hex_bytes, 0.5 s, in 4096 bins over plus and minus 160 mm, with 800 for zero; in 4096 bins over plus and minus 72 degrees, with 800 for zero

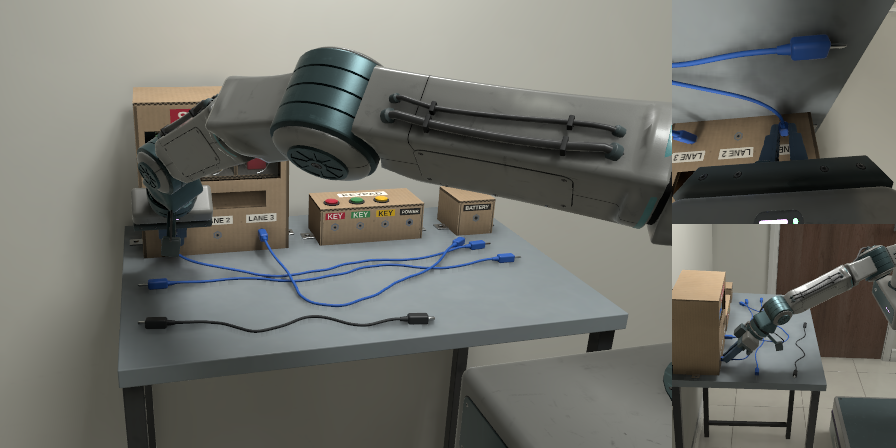R -245 401 1010, -18 74 65, -96 0 -26, 12. Camera 441, 1 34 94, 100 -3 0

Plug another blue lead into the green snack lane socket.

8298337DD7FF8067F5B81
